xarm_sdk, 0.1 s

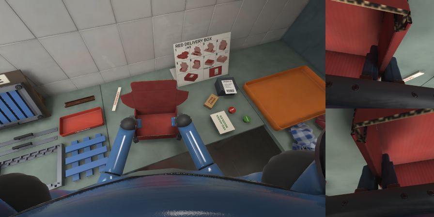R 466 -127 46, 44 0 -90, 1 100 0, 13. L 471 132 45, 44 0 -90, 1 100 0, 12. Base. Head -5 61. Camera 84 -6 889, 49 -4 -87, -8 -100 0
right.set_servo_cartesian([466.2, -127.4, 46.1, -180.0, 26.0, 179.7])
right.set_gripper_position(115)
left.set_servo_cartesian([471.5, 132.4, 44.6, 179.9, 26.3, 179.6])
left.set_gripper_position(113)
base.move(0.0, 0.0, 0.0)
head.move(-4.5, 60.8)

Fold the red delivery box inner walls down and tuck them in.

right.set_servo_cartesian([470.8, -127.2, 28.7, -180.0, 25.4, 179.4])
right.set_gripper_position(7)
left.set_servo_cartesian([471.4, 133.0, 27.9, 180.1, 24.9, 179.7])
left.set_gripper_position(0)
base.move(0.0, -0.1, 0.0)
